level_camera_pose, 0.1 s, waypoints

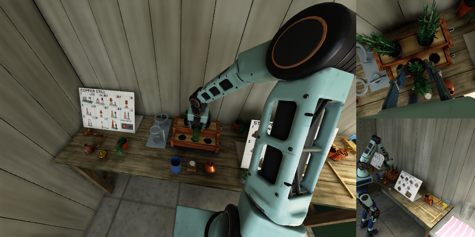R 110 575 506, 8 96 28, 97 -1 -24, 54. Base. Camera 758, 0 71 71, 100 0 0
R527644376508596528597499476054 B500500500

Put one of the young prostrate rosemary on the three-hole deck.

R528650376508596528597499475045 B500499500
